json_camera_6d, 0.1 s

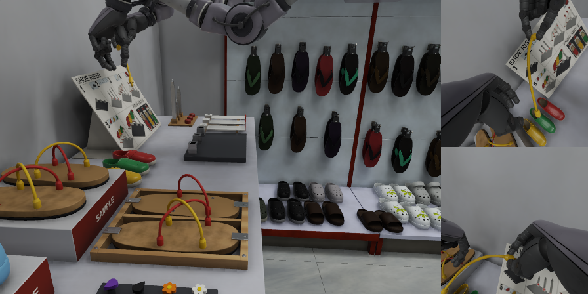R -320 -319 999, -12 94 -31, -99 -15 -7, 0, tips 15 35 124, 21 56 125, 5 45 63, -12 43 55, -28 40 51. L -280 -226 860, 20 96 19, 91 -11 -40, 27, tips 14 -26 124, 22 -68 125, 5 -68 125, -11 -40 66, -27 -38 59. Base. Camera 390, 0 -94 -34
{"right": {"position": [-0.320, -0.319, 0.999], "rotation": [0.114, -0.293, -0.949, -0.987, -0.147, -0.073], "gripper": 0.000, "thumb": [0.015, 0.035, 0.124], "index": [0.021, 0.056, 0.125], "middle": [0.005, 0.045, 0.063], "ring": [-0.012, 0.043, 0.055], "little": [-0.028, 0.040, 0.051]}, "left": {"position": [-0.280, -0.226, 0.860], "rotation": [0.361, -0.251, 0.898, 0.912, -0.107, -0.397], "gripper": 0.027, "thumb": [0.014, -0.026, 0.124], "index": [0.022, -0.068, 0.125], "middle": [0.005, -0.068, 0.125], "ring": [-0.011, -0.040, 0.066], "little": [-0.027, -0.038, 0.059]}, "base": [0.000, 0.000, 0.000]}

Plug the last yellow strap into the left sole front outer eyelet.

{"right": {"position": [-0.320, -0.319, 0.999], "rotation": [0.113, -0.294, -0.949, -0.987, -0.146, -0.072], "gripper": 0.000, "thumb": [0.020, 0.051, 0.118], "index": [0.020, 0.040, 0.119], "middle": [0.005, 0.045, 0.063], "ring": [-0.012, 0.043, 0.055], "little": [-0.028, 0.040, 0.051]}, "left": {"position": [-0.266, -0.217, 0.873], "rotation": [0.340, -0.250, 0.907, 0.911, -0.152, -0.383], "gripper": 0.027, "thumb": [0.014, -0.026, 0.124], "index": [0.023, -0.069, 0.126], "middle": [0.005, -0.068, 0.125], "ring": [-0.011, -0.040, 0.066], "little": [-0.027, -0.038, 0.059]}, "base": [0.000, 0.000, 0.000]}
